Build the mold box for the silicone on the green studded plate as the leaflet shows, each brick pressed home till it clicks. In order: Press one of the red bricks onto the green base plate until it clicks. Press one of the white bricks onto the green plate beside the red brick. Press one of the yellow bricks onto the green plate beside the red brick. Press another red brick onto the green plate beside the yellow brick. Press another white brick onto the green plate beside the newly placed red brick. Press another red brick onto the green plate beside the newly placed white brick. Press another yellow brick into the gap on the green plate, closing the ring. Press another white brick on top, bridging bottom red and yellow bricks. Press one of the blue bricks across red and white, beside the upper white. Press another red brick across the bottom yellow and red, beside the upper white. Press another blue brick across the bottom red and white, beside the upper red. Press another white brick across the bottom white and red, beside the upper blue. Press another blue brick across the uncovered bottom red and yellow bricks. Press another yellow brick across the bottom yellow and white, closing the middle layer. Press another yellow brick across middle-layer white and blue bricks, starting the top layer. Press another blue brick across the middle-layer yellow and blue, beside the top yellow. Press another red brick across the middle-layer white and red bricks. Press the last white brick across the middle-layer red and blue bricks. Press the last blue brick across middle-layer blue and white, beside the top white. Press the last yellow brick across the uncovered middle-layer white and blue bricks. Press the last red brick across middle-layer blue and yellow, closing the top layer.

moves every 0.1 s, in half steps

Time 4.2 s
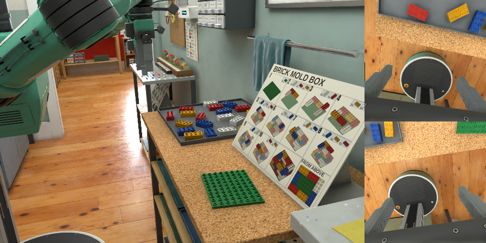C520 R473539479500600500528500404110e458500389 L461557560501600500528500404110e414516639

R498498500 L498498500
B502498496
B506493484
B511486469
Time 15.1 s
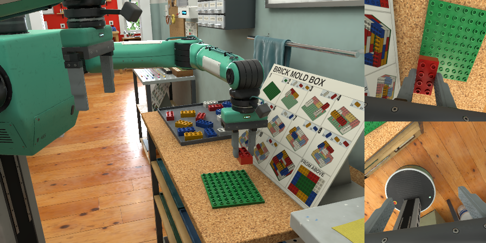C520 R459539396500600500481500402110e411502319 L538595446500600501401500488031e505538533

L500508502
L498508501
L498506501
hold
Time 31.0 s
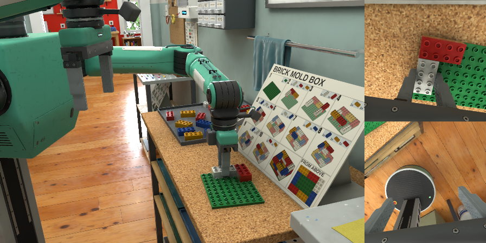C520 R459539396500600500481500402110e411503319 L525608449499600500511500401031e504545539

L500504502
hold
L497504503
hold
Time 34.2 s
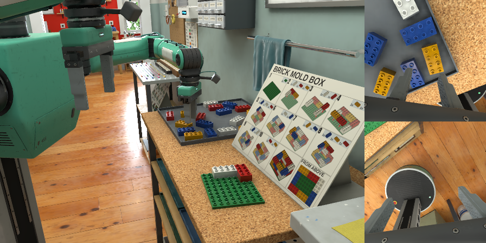C520 R459539396500600500481500402110e411503319 L505595525499600500460500409045e469539608

L473510598500520500500
L476510587500522500500
L480510573500522500500
L482508557500520500500
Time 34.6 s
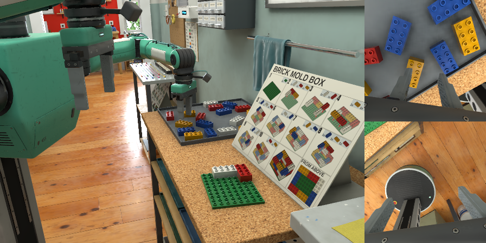C520 R459539396500600500481500402110e411503319 L500598541500600500447499415045e451539620

L485506544500516500500
L491506529502512500500
L494504517502510500500
L496502509
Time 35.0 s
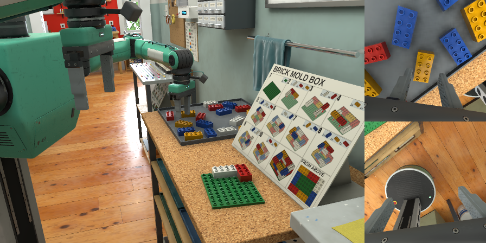C520 R459539396500600500481500402110e411503319 L498599549499600500439500421045e444540623

hold
L498498500
hold
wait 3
L499498498
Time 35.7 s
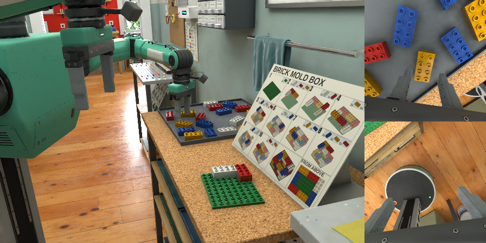C520 R459539396500600500481500402110e411503319 L498599549499600500439500421045e444540624

hold
hold
hold
Re502490499 L500514502e502490500
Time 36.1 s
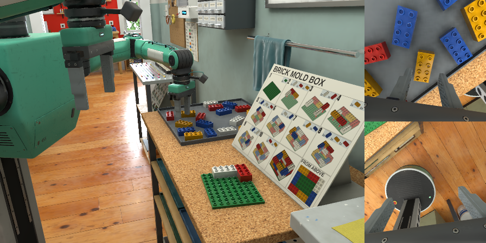C520 R459539396500600500481500402110e411503319 L498599549500600500439500421045e444540623

L501530504
L499536504
L498532501
L498522500
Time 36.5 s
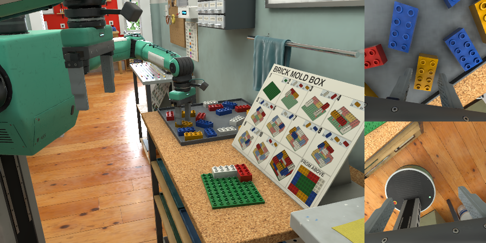C520 R459539396500600500481500402110e411502319 L499607549499600500439500421045e444539623

L498516500
L498508500
hold
hold
L498498500500500498460
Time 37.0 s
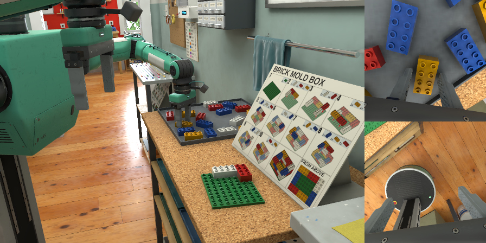C520 R459539396500600500481500402110e411502319 L499608549499600500439500421045e444540623

L498498500500500498460
L498498500500500500466
hold
L498496500
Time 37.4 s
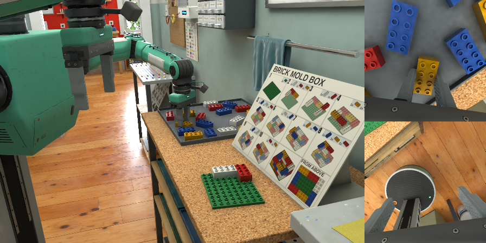C520 R459539396500600500481500402110e411502319 L499608549500600500439500421031e444540623

L498480500
L498460500
L500448494
L504448484500502500500
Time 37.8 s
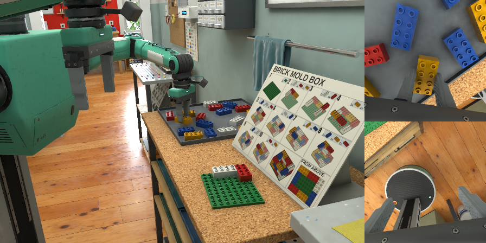C520 R459539396500600500481500402110e411502319 L499602549500600500439500421031e444539623

L510456467500506500500
L516466451500510500500
L523478432500514500500e573496463
L527486416500516500500e586494451
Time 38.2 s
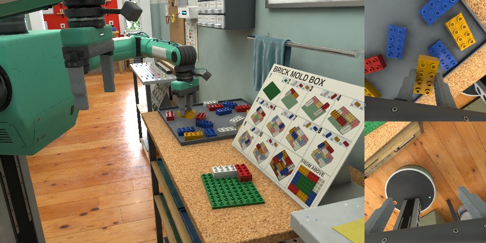C520 R459539396500600500481500402110e411502319 L502595539500600500433500425031e454538618

L530492406500516500500
L531496401500518500500
L531498399500518500500
L533500399499518498500
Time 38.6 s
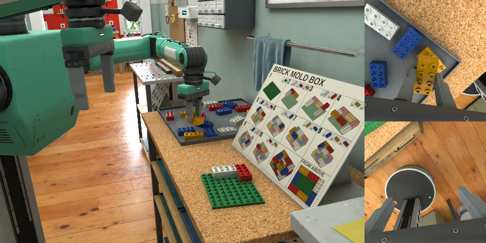C520 R459539396500600500481500402110e411502319 L508594521499600501426500433031e474538604

L533500399499516498500
L531498399499516498500e571498413
L531498399498518500500
L533498399498518500500
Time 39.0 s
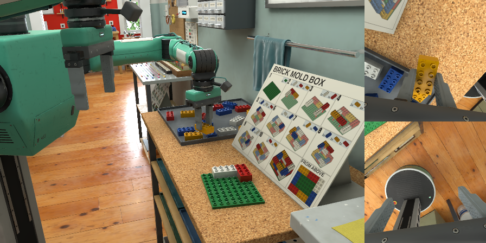C520 R459539396500600500481500402110e411502319 L517594497500600500417500444031e489538586

L533498401500516500500
L533498401500516498500
L533498399499518498500e541496401
L533498399499518498500
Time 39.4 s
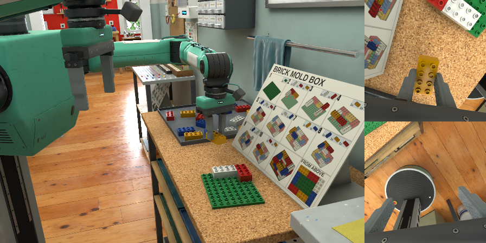C520 R459539396500600500481500402110e411502319 L524594476499600500411500455031e499539565

L533498401499516498500
L533498401499516498500
L533498401498518500500
L532498403500518500500
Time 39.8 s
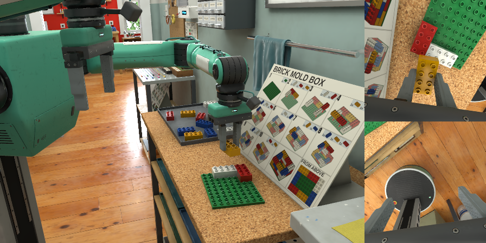C520 R459539396500600500481500402110e411502319 L531594454499600500406500467031e504539543

L530500411500516498500e505500398
Re504498501 L528502420499516498500e500496409
L522504435499518498500
L519508449499518498500
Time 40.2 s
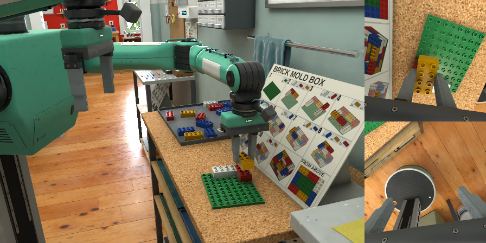C520 R459539396500600500481500402110e411502319 L537595437500600501402500479031e505539524

L514506462499514498500
L508510475498512500500
L505510487500508500500
L501510494500506500500
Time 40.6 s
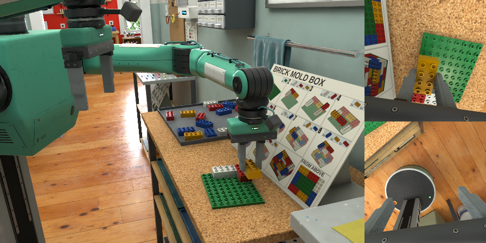C520 R459539396500600500481500402110e411502319 L540597430500600500401500487031e504540516

L500510498
L500508502
L500508502
L499506504
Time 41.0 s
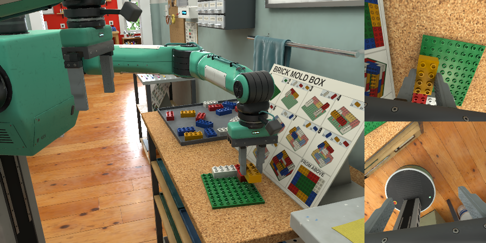C520 R459539396500600500481500402110e411502319 L540599430500600500401500489031e504541516

L498504501
L498502501
hold
hold
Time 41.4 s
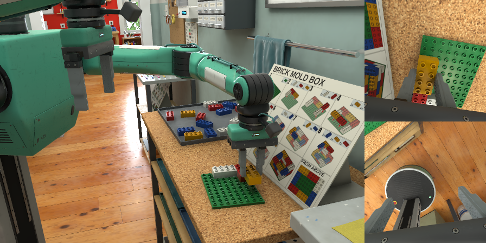C520 R459539396500600500481500402110e411502319 L540600430500600500401500489031e504542515

hold
hold
L499498504
L499498506
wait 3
